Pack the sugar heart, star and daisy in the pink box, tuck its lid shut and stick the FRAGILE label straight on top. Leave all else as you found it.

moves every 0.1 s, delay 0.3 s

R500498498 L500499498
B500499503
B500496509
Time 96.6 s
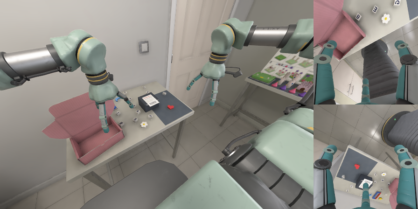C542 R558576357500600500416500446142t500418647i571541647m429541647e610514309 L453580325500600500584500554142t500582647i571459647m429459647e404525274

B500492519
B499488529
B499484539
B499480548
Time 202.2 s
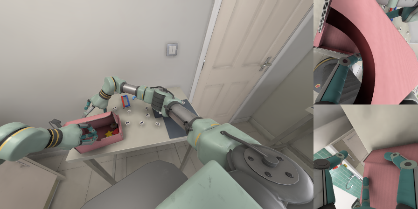C542 R402613352434570471563529428096t500444647i548530647m452528647e506576341 L425609317525579556516439578004t500509647i511499647m491495647e366565230

L500499501
Lt500499500
Rm499502500
Rm499503500
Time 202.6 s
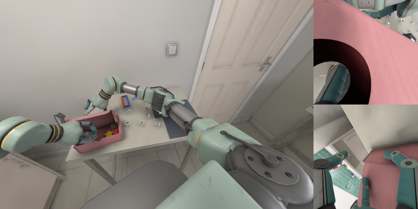C542 R402613352434570471563529428096t500444647i549528647m452526647e506576341 L424609319525580554534440573004t500510647i508495647m491495647e367563231

hold
L502497497
L504495494t500505500i504498500m497499500
Rm500503500 L506490489t500506500i505497500m496498500
Rm500503499 L507485485499500500500
L509480480497498499500
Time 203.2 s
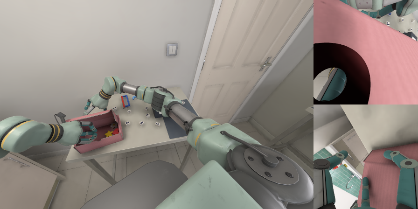C542 R402613352434570471563529428097t500444647i549528647m451528647e506576341 L424608318525580554534441573007t500512646i509495647m490494647e367563231

L510475477494495499500
L512469476489490499500
Rm500501500 L512462478484486498500
L510457484481482498500
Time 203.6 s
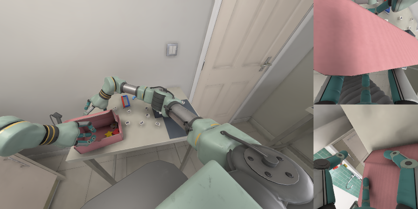C542 R402613352434570471563529428097t500444647i549528647m451529646e507576341 L427602311524582552531443576014t500515646i513493647m487493647e366559229

L507454492481480497500
Rm501501501 L502453505482479498500
Rm501500501 L499456515483478498500
L496463526485478499500
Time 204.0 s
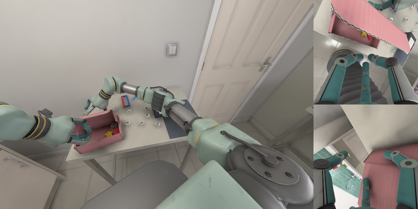C542 R402613352434570471563529428097t500444647i549528647m451529646e506576341 L429589306518590539514458590014t500515646i513492647m487493647e368545236

L495471531487480500500
L496480529490484500500
L497487521493489500500
Rm500499500 L498494511
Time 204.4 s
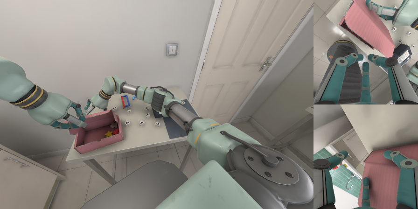C542 R402613352434570471563529428097t500444647i549528647m452529647e506576341 L427576313511596525489476597014t500515646i513492647m487493647e376532246

hold
hold
hold
hold
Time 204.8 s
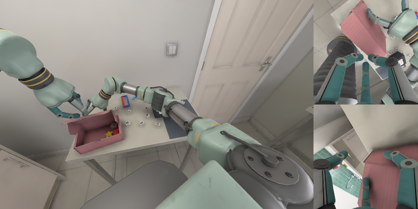C542 R402613351434570471563529428097t500444647i549528647m452528647e506576341 L426573319510598519479483596014t500515646i513492647m487493647e380529251

L502503499
R502499498499501501500 L503508499501499501500
R502498497498501501500 L504515499
R503498497497502501500 L504519499502499500500
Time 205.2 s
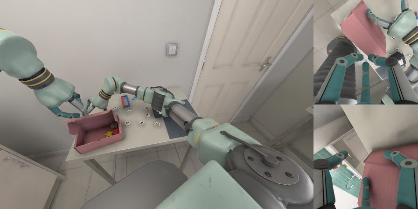C542 R402613352434570471563529428097t500444647i549528647m451528647e506576341 L426573319509598520479482596014t500515646i513492647m487493647e380529251

R502498497496502500500 L504519498503500500500
R503499497 L504517497504502499500
R502498496498501500500 L504515493507504498500
L504515490510505497500
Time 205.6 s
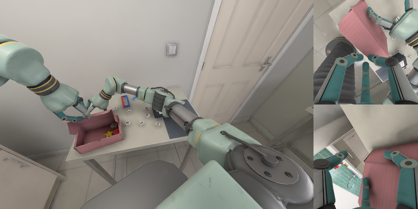C542 R403613351433568470561527426097t500444647i549528647m451528647e507577341 L427580319509597522478481596014t500515646i513492647m487493647e379533251

R501498497 L504516486513507497500
R501499497500499500500 L504517485515508497500
R502499497501499500500 L504520484516509498500
R502499496502498500500 L504521485517510498500
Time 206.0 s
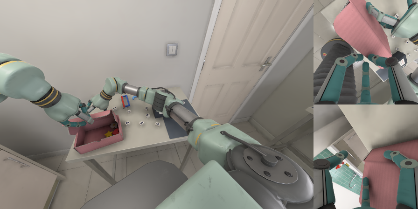C542 R403613350433568469561526425097t500444647i549528647m452528647e508578342 L428586316513593534484469594014t500515647i513492647m487493647e374540247

R502498497503498500500 L504522487515510499500
R501499497503498500500 L503521489512509500500
R501499497502498500500 L503520492509508501500e493521483
R501499497502498500500 L502519493507507501500e496515486
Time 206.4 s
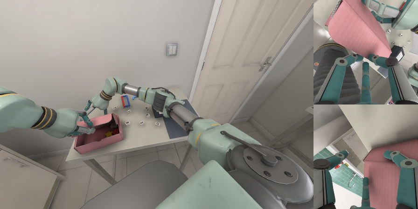C542 R403613350434568470562528427097t500444647i549528647m452528647e508578342 L430593312520585549494451587014t500515646i512492647m487493647e368551237

R502499497502498500500 L502518496505506502500i501502500e498513492
R502498498503498500500 L501515498503505502500
R502500498 L501512500
Ri499501500 L501507501501502501500t500500501i502504499
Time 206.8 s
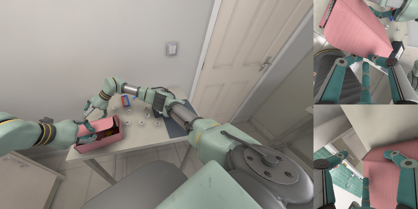C542 R403613349434569470564529429097t500444647i549528647m452528647e508577342 L430599310523581554501444583014t500515646i512491647m487493647e366557231

L501504501
hold
Li502505499
hold
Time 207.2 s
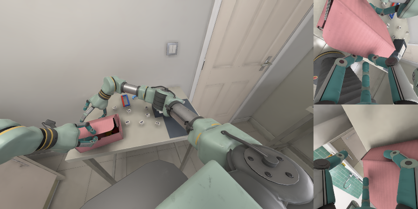C542 R403612349435570470565531430096t500444647i549527647m452528647e508576342 L430601310523580555505443582014t500515647i513490647m487493647e366559230

Ri498502500 Li501506499
hold
R501498498500500499500 L501501502i501506499
L501504503i501507499
R501498498501499499500 L500507504
R502499498501499500500 L500508505
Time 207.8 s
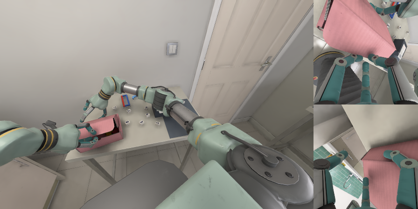C542 R403612349435570470565531430096t500444647i549527647m452528647e508576342 L430601310523580555505442582014t500515647i513491646m487493647e366559229

R502498498502499500500i497503500 L499509507t500500499i501507499
R502499498502499500500 L499509508
L498507509i500507499
L497505510500502502500i500507499
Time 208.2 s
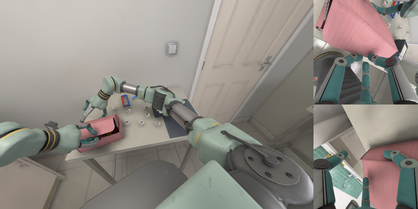C542 R403612349436571470566531432096t500444647i549527647m452528647e508576342 L430604311523580555505442582015t500515647i514491647m487493647e366561230

R502498498 L496504510503510508500
L495505509506519513500t500500501
L496504507507523516500i501503499
L496503505506521515500
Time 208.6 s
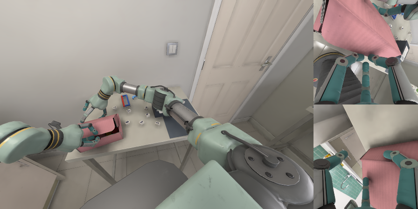C542 R403612349436571471567532433096t500444647i549527646m452528647e508575342 L429607314523581555509442581013t500515646i513495646m487493647e366562231

Ri497504501 L498501503504514510500i502501500
Li503500501
Ri497504500m500501500
Lt500501501i504499502
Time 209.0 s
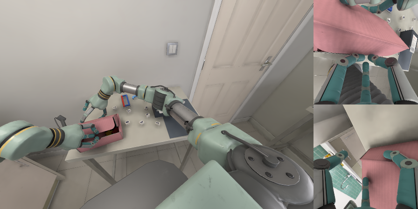C542 R403612349436571471567532433096t500444647i549528647m451527647e508575342 L427609315523581555538441571011t500514647i511496645m487493647e366560231

Li504498502
Li505498502
Lt500501500i505497502
Li505497503
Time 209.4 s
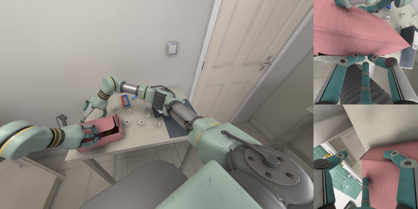C542 R403612349436571471567532433096t500444647i548528647m451528647e508575342 L427609315523581555540441570012t500514647i511496645m487493647e366560231

R501499497501499499500i498502500 L501498501500500501500i505497503
R501499497502499499500 L500499501501502502500t500501500i505497503
R501499496504498498500 L500501500502506504500i505497502
R501500496504497498500 L499502499503510506500
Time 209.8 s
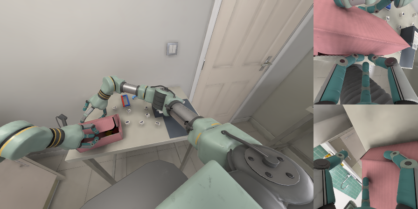C542 R403612349436571471567532433096t500444647i548529647m451527647e508575342 L427609315523581555540441570013t500515647i512494646m487493647e366560231

R501500496505497498500 L499503499503513508500t500499500i506498502
R501501496504497498500m500504500 L499504499503513508500
R501501496504498498500i499501499 L499505499503509506500
R501502495504497498500i499500499m500506500 L499506499502506504500
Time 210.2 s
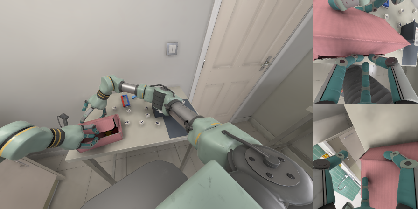C542 R403612348438574472570534437095t500444647i548529647m451525646e507574342 L427610315523580554550442564014t500515647i512492647m487493647e366559231

R501502495504497498500m500507500 L500506499
R501502495504497498500m500508500 L500506499i505500501
R501502496504498497500m499509500 L500506500
R501502496504497497500m499510500 L501506499
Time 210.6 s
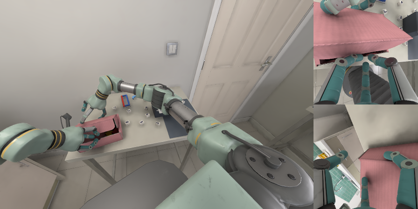C542 R403612347440576473572536440095t500444647i548529646m452524646e506573342 L426612315524581554559444558014t500515647i513491647m487493647e366560230

R501502496504497497500i500499500m499511500 L500506500
R501503495504497497500 L501505500i505500501
R501503495505496497500i501499501m499512501 L500504500i505501501
R501503495506495496500m499513501
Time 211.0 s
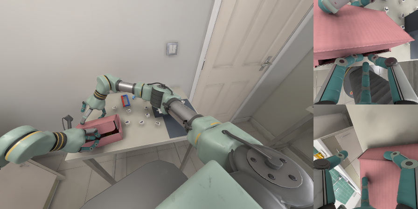C542 R403613347443578474575536444095t500444647i548529646m452524646e504571342 L426615315524581554559444558014t500515647i513492647m487493647e366561230

R501505494507494494500m498514500
R500506494508494493500
R500506494507494493500m498515500 L501499501
R501506494506495494500m497516500
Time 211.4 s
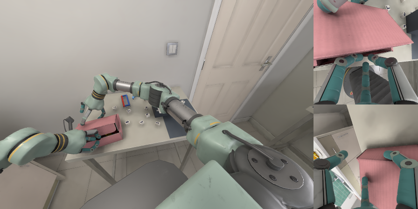C542 R403613346447582476578536449095t500444647i549528647m452524647e502568341 L426616314524581554559444558014t500515647i513492647m487493647e366562230

Rm497517499
R502506496503498497500m496518499 Li504501501
Rm496519499 L501498501
Rm495520499
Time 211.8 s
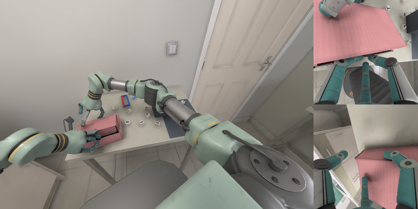C542 R402613345454586479583533455094t500444647i549528647m453523647e498565339 L426616315524581554559444558014t500515647i513492647m487493647e366563230

Rm495521499 Li504502501
L502498500
Rm494522498 L503496495
Rm494523498 L504494491500500500500e498494496
R503507497 L501491488498498499500
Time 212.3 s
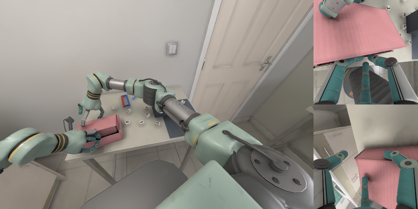C542 R402613345455586479583533455094t500444647i549528647m453524646e497565339 L426616315524581554559444558014t500515647i513492647m487493647e366563230

R503508498m497519498 L495488488495496498500i503501500
R503511499 L487486491491492495500
R502512500m500514499 L481485495489490494500
R502512501m502511499 L477485498488489493500
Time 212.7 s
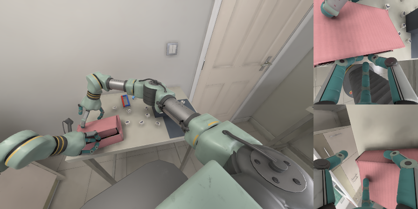C542 R402614345455587478583532455100t500444647i549528647m448532646e497565339 L427615311524581554558444559014t500515647i513492647m487493647e365561228

R501511501502499500500m505508500 L477486499488488493500
R502509501m507504500 L477486498488488493500i500499500
R502507501m508500501 L478486497488488493500i498499500
R503506501m510497501 L478485497488488493500i497499500
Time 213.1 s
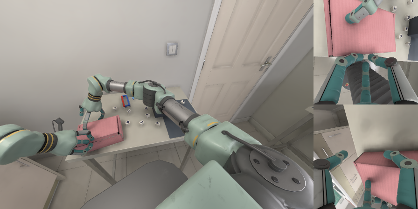C542 R402617345455587478584532456105t500444647i549528647m446542645e497567338 L420611309524586546546448572015t500515647i515494647m487493647e365556225

Rm511495501 L479486498489488494500
R502499502m513493501 L482488499491490495500
R501495503m514491501 L487492499493492497500
R501491504m515490501 L493495499
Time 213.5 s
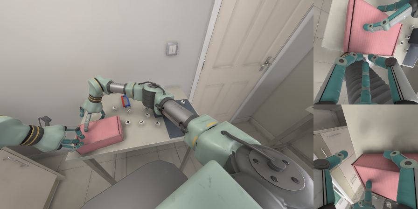C542 R402619346455587478584532456105t500444647i549528647m446542645e496568338 L412607308526589537530456585014t500515647i514492647m487493647e364553224

R501491502m511491501
R501492500m506493500
Rm495495501 L502498499500500500500
R502497499m491498500
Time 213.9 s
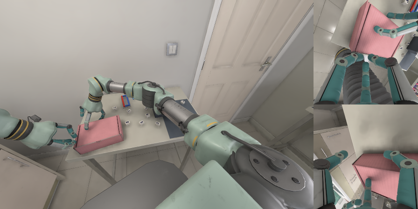C542 R402618346456587479584532456095t500444647i549528647m458533646e496566338 L407604307526591532520462590014t500515647i513493647m487493647e364551223

hold
hold
hold
hold
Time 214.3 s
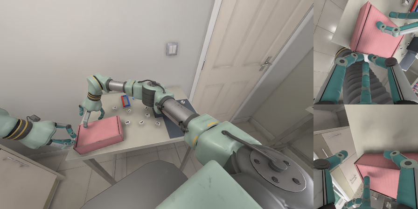C542 R402616346456587480584533457095t500444647i549528647m455528647e496565338 L407604307527591532520462590014t500515647i513493647m487493647e364551223

Rm499500500 L502499500
R503499499
hold
L502499500
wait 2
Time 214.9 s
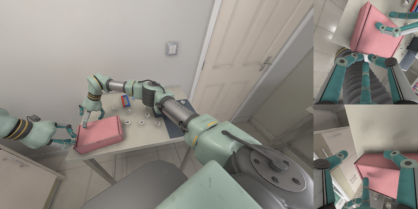C542 R402616347455587480584533457096t500444647i549528647m452528647e497566338 L407604307527591532520462590014t500515647i513493647m487493647e364551223

R502497499 Lt500498500i499501500m501501500
R502493500 Lt500498499i497501499m502501499
R502486500 Lt500493496i491505495m509505495
R506476500499502500500 L501498502499498500500t500499499i498501499m502501499
R513469498498506500500t500504500i497498500m504498500 L501498505497497499500t500494497i493504496m507504496
